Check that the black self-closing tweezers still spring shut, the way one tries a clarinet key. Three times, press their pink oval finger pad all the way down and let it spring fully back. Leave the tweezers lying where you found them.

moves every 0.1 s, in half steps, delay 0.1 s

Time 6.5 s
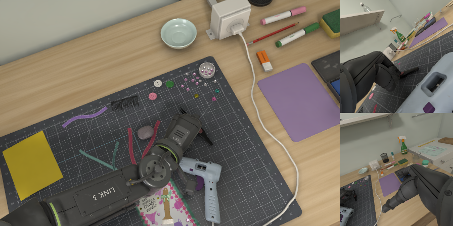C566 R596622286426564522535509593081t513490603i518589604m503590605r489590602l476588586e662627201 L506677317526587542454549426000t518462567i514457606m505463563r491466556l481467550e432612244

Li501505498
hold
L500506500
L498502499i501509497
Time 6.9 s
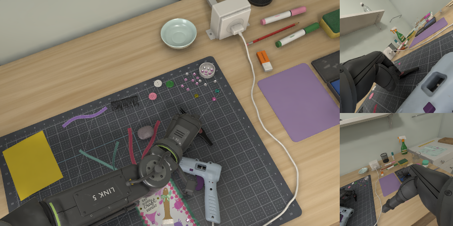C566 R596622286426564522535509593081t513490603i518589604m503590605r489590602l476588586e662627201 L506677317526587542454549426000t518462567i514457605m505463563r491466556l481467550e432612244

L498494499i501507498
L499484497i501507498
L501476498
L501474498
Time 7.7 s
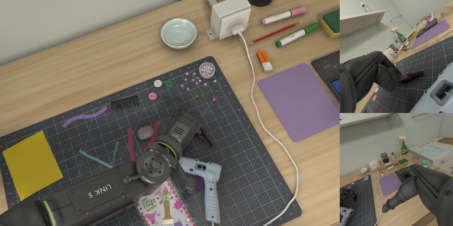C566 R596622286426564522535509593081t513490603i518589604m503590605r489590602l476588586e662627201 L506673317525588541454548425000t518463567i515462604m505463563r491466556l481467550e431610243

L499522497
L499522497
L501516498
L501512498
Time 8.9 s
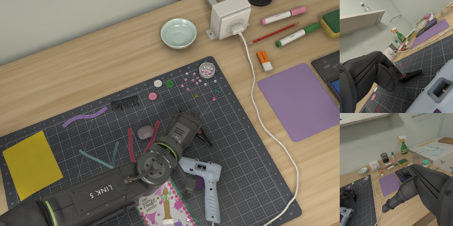C566 R596622286426564522535509593081t513490603i518589604m503590605r489590602l476588586e662627201 L506674317525588541454548425000t518463567i515462604m505463563r491466556l481467550e431610243

L501510498
L501520498
L501522498
L499520497
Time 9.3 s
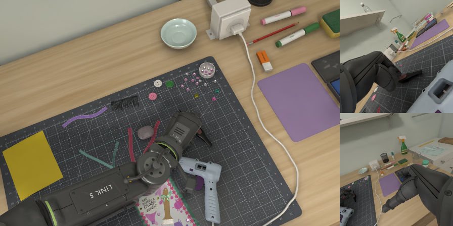C566 R596622286426564522535509593081t513490603i518589604m503590605r489590602l476588586e662627201 L506675317526588541454548425000t518463567i515460605m505463563r491466556l481467550e431611244

L499516497
L501512498
hold
Li500501499
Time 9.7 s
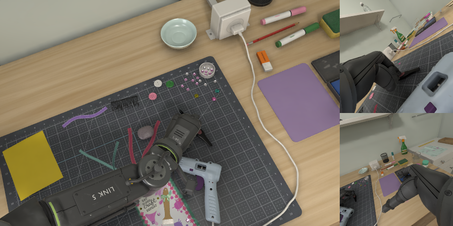C566 R596622286426564522535509593081t513490603i518589604m503590605r489590602l476588586e662627201 L506677317526587541454549426000t518463567i515459605m505463563r491466556l481467550e432612244

hold
Li499502499
hold
hold
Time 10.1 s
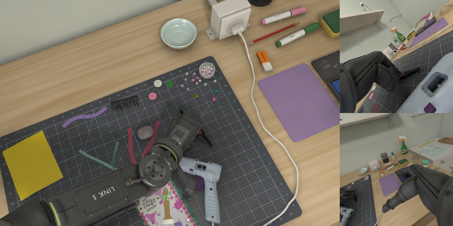C566 R596622286426564522535509593081t513490603i518589604m503590605r489590602l476588586e662627201 L506677317526587542454549426000t518463567i514460605m505463563r491466556l481467550e432612244

L498504499
L498498499
L499488497
L499474497
L500456496
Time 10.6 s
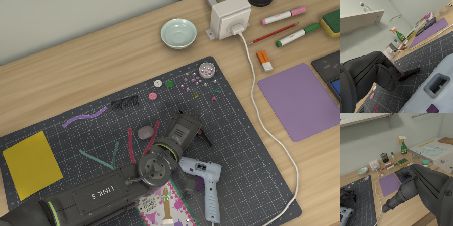C566 R596622286426564522535509593081t513490603i518589604m503590605r489590602l476588586e662627201 L506677317525588541454548425000t518463567i515460604m505463563r491466556l481467550e431612244

L497436492
L490414481i500499500
L483396472
L478392463i500499500
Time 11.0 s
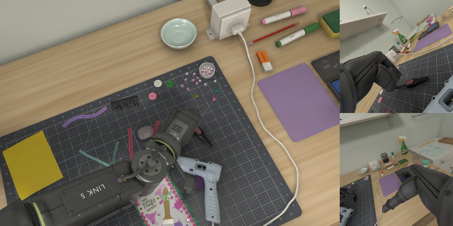C566 R596622286426564522535509593081t513490603i518589604m503590605r489590602l476588586e662627201 L505665316525588541454548425000t518463567i515462604m505463563r491466556l481467550e430605241

L480398460i500499500
L481418467
L488440476i500499500
L493466484
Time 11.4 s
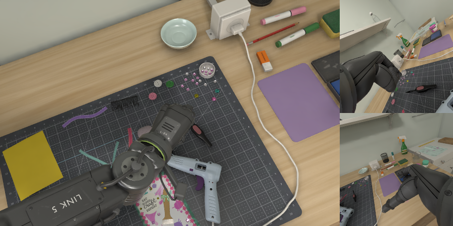C566 R596622286426564522535509593081t513490603i518589604m503590605r489590602l476588586e662627201 L501649310525587541454548425000t518463567i515462604m505463563r491466556l481467550e427590232

L497484492i500499500
hold
hold
L501498498i500499500
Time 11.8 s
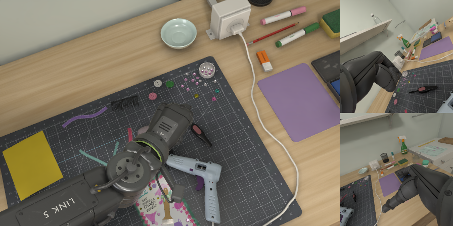C566 R596622286426564522535509593081t513490603i518589604m503590605r489590602l476588586e662627201 L501646309525588541454548425000t518463567i515462604m505463563r491466556l481467550e427586230

hold
hold
hold
hold
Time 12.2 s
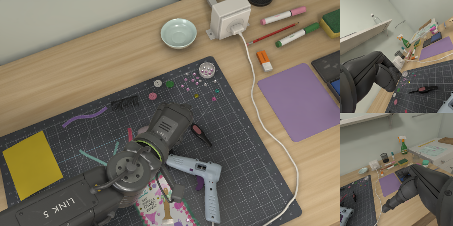C566 R596622286426564522535509593081t513490603i518589604m503590605r489590602l476588586e662627201 L501646309525588541454548425000t518463567i515462604m505463563r491466556l481467550e427586230

hold
hold
hold
hold
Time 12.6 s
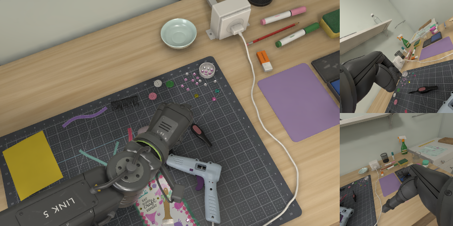C566 R596622286426564522535509593081t513490603i518589604m503590605r489590602l476588586e662627201 L501646309525588541454548425000t518463567i515462604m505463563r491466556l481467550e427586230

done
